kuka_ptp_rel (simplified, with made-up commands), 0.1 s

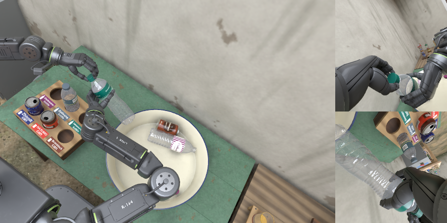R joints 91 33 -87 127 25 -61 -48, 527 25 319, 99 10 7, -4 78 -63, 51, tips 14 9 105, 18 73 106, 4 72 106, -10 72 103, -23 78 90. L joints 110 61 -95 113 125 -24 -8, 503 78 390, 16 -61 -77, -53 61 -59, 22, tips 13 -21 104, 18 -56 105, 3 -56 105, -11 -51 102, -24 -53 92. Torso joints 663. Base. Camera 141 -340 1119, 50 14 -86, 54 -82 18

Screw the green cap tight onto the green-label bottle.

R: GRIP(36.0)
L: PTP_REL {A1 -3.33, A2 -3.36, A3 4.80, A4 -5.40, A5 3.27, A6 -9.08, A7 -11.86}
L: GRIP(7.5)
